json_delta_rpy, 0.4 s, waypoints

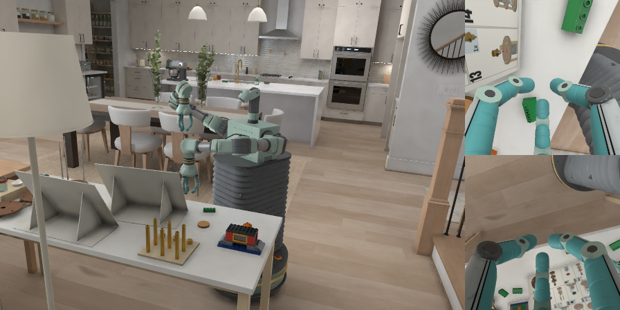R 328 -275 343, 0 0 -100, 28 96 0, 18, tips 0 -17 147, 15 8 147, -15 8 147. L 513 40 98, -1 0 -100, -26 -96 0, 23, tips 0 19 147, 17 -10 147, -17 -10 147. Base. Camera 1527 1453 833, -65 -70 -29, -74 67 5

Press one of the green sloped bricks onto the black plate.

{"right": {"position": {"x": 0.0, "y": -0.3, "z": -0.1}, "thumb": {"thumb_x": 0.0, "thumb_y": 0.1, "thumb_z": -0.1}, "index": {"index_x": 0.1, "index_y": 0.0, "index_z": 0.0}, "middle": {"middle_x": -0.1, "middle_y": 0.0, "middle_z": 0.0}}, "left": {"position": {"x": 22.7, "y": -94.8, "z": -20.4}, "rotation": {"roll": -0.2, "pitch": -0.7, "yaw": -38.1}, "grip": 0.17, "thumb": {"thumb_x": 0.0, "thumb_y": 0.4, "thumb_z": 0.0}, "index": {"index_x": -0.1, "index_y": 0.1, "index_z": 0.0}, "middle": {"middle_x": -0.3, "middle_y": -0.1, "middle_z": 0.1}}, "base": {"forward": 0.1, "left": -0.1, "turn_left": 0.0}}
